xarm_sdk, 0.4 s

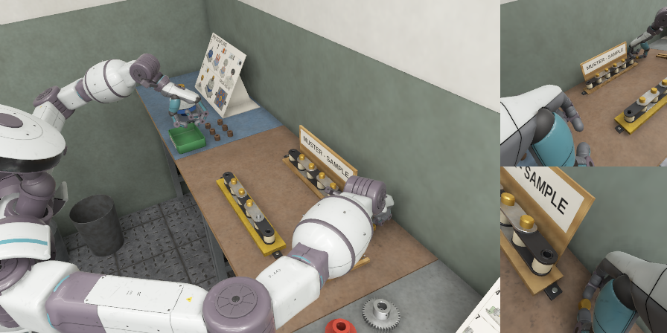R 978 -259 851, 1 0 -100, 92 38 1, 7, tips 24 37 133, 27 75 135, 9 55 92. L 634 330 1024, -6 -25 -97, -97 24 0, 11, tips 24 -36 133, 26 -80 135, 9 -54 93. Base. Camera 391 -887 1693, 28 76 -58, 91 -41 -10
right.set_servo_cartesian([978.3, -258.6, 850.7, 179.7, 0.2, 112.6])
right.set_gripper_position(52)
right.move_thumb(24.1, 37.2, 133.1)
right.move_index(26.7, 75.3, 135.3)
right.move_middle(8.6, 54.5, 92.2)
left.set_servo_cartesian([634.0, 330.0, 1024.0, -179.9, -15.0, -104.2])
left.set_gripper_position(76)
left.move_thumb(24.3, -36.1, 133.2)
left.move_index(26.1, -80.1, 135.2)
left.move_middle(8.7, -54.3, 92.8)
base.move(0.0, 0.0, 0.0)

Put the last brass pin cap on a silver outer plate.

right.set_servo_cartesian([973.9, -256.3, 859.4, 179.7, 0.2, 112.4])
right.set_gripper_position(0)
right.move_thumb(25.0, 43.0, 130.6)
right.move_index(27.8, 69.5, 132.8)
right.move_middle(8.6, 53.8, 85.1)
left.set_gripper_position(78)
left.move_thumb(23.9, -35.8, 133.2)
left.move_index(26.6, -79.8, 135.6)
left.move_middle(8.7, -54.5, 92.3)
base.move(0.0, -0.1, 0.0)
